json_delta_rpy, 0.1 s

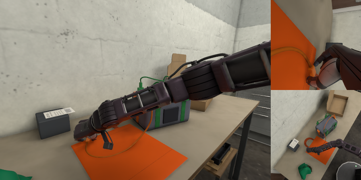R 673 -326 13, 29 -57 -77, 89 45 0, 16, tips 12 19 104, 13 60 105, 5 36 62, -9 34 55, -18 33 50. Base. Camera 352 44 314, 32 -92 -22, -94 -33 1

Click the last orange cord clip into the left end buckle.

{"arm": {"grip": 0.11}}
